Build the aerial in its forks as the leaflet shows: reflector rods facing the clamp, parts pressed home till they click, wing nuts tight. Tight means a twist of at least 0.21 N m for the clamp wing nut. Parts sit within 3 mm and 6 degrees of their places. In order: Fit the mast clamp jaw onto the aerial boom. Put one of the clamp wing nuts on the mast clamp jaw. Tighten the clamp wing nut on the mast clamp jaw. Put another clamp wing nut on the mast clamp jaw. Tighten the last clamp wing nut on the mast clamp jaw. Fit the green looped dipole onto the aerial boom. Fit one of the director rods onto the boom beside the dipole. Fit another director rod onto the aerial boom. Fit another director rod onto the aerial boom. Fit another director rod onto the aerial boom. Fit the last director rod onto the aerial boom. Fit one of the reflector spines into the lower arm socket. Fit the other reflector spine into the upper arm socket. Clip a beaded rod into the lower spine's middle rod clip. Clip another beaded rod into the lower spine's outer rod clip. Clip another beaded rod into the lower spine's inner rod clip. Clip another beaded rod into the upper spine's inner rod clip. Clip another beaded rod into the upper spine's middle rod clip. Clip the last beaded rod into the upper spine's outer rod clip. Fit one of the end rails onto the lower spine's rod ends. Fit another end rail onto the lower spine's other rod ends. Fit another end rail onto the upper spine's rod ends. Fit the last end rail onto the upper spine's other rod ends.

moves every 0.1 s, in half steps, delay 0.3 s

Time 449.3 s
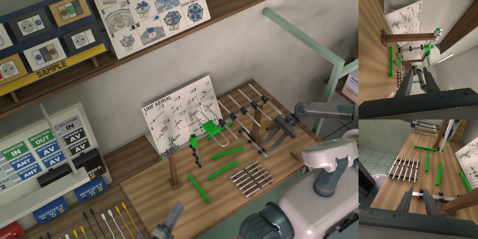C550 R586897530438569462447499585036e703833520 L477873440553486584486401493034e493871317

hold
hold
hold
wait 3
L503498496
hold
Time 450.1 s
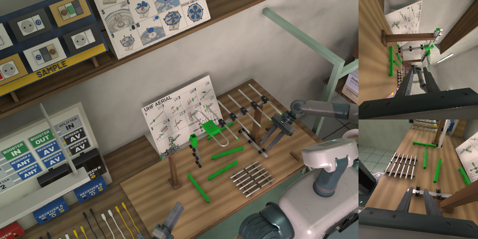C550 R585897531440571462447500585036e701834521 L477873440553486584486401492034e493871317

hold
L501498497
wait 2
R500508496
R498516496
R498530496501498502500
R499538498
R501538497
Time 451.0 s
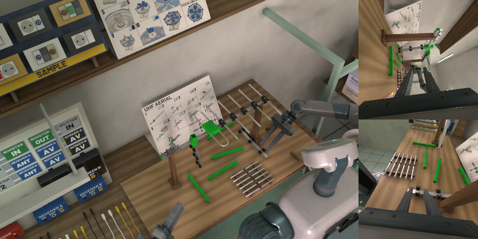C550 R585898531440571462447500585036e701834521 L477873440553486584486401492034e493871317

R501530497
hold
R501506497
hold
R502500499500500500464
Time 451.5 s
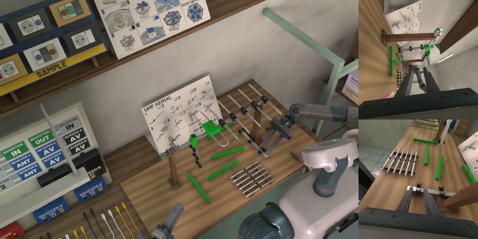C550 R585905531440570462446500584036e699838520 L477873440553486584486401492034e493871317

R502498499
hold
hold
hold
hold
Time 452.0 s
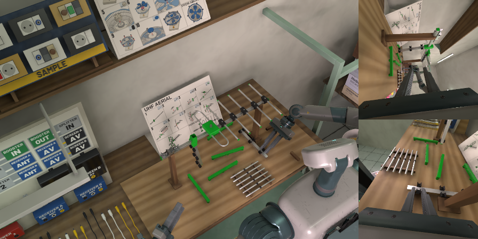C550 R585906531440570462446500584015e699838520 L477873440553486584486401492034e493871317

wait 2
R501490497
R501478497
R506464495502498499500
R515456490500494500500
R533462481500482500500e513474504
R550476470498472501500
R567494459500464500500
